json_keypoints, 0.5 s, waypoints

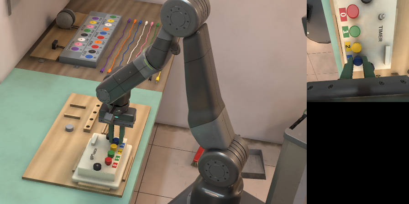R 434 35 87, 0 0 -100, 87 50 0, 21. Base. Camera -423 990 1107, 50 -66 -56, -76 -64 8
{"arm": {"points": [434.3, 34.7, 206.7, 416.7, 24.7, 86.7, 451.9, 45.1, 86.7]}, "base": [0.0, 0.0, 0.000]}

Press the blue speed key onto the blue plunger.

{"arm": {"points": [434.3, 34.7, 205.3, 408.6, 20.3, 85.4, 459.4, 49.6, 85.3]}, "base": [-0.1, 0.1, 0.000]}
